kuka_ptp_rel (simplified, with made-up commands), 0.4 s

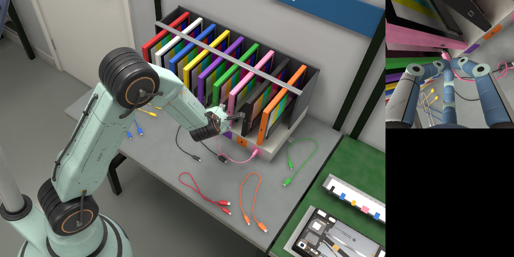R joints 18 24 122 -62 -30 -144, 549 -73 165, 70 21 -68, -66 -17 -73, 3, tips 0 -10 146, 9 3 146, -8 3 147. Torso joints 281. Base. Camera -185 -526 1205, 48 38 -79, 61 -79 -1

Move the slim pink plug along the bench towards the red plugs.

PTP_REL {A1 2.74, A2 1.30, A3 0.33, A4 -7.16, A5 -4.56, A6 -0.95}
GRIP(0.0)
